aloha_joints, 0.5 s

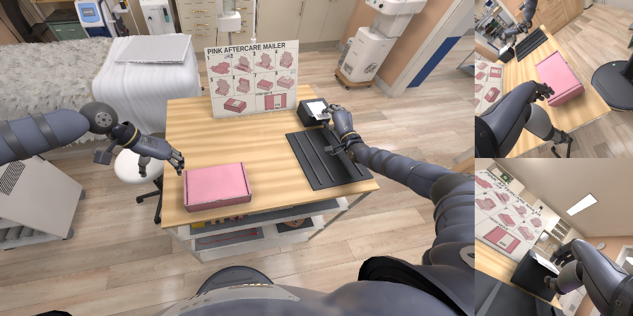R joints 43 54 -77 55 79 38 2, 686 -472 959, 82 3 -57, 57 2 82, 32, tips 15 23 124, 21 70 126, 4 71 126, -13 71 122, -27 73 109. L joints 87 52 -103 103 108 -56 -43, 461 177 1019, -10 15 -98, -6 99 15, 88, tips 15 5 124, 21 -99 125, 4 -98 125, -13 -99 121, -28 -98 105. Torso joints 820. Base. Head -8 54. Camera 123 -10 1522, 58 -8 -81, -14 -99 0
[1.526, 0.915, -1.804, 1.800, 1.886, -0.978, -0.743, 0.92, 0.015, 0.005, 0.124, 0.021, -0.099, 0.125, 0.004, -0.098, 0.125, -0.013, -0.099, 0.121, -0.028, -0.098, 0.105, 0.754, 0.937, -1.341, 0.962, 1.387, 0.668, 0.032, 0.33, 0.015, 0.023, 0.124, 0.021, 0.070, 0.126, 0.004, 0.071, 0.126, -0.013, 0.071, 0.122, -0.027, 0.073, 0.109, 0.820, 0.000, 0.000, 0.000, -0.141, 0.944]

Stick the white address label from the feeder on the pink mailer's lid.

[1.526, 0.915, -1.804, 1.800, 1.887, -0.978, -0.743, 0.91, 0.015, 0.005, 0.125, 0.021, -0.099, 0.125, 0.004, -0.097, 0.125, -0.013, -0.099, 0.121, -0.028, -0.099, 0.105, 0.760, 0.926, -1.341, 0.946, 1.381, 0.664, 0.038, 0.34, 0.015, 0.023, 0.124, 0.021, 0.071, 0.125, 0.004, 0.071, 0.125, -0.013, 0.071, 0.122, -0.027, 0.073, 0.109, 0.820, 0.000, 0.000, 0.000, -0.141, 0.944]
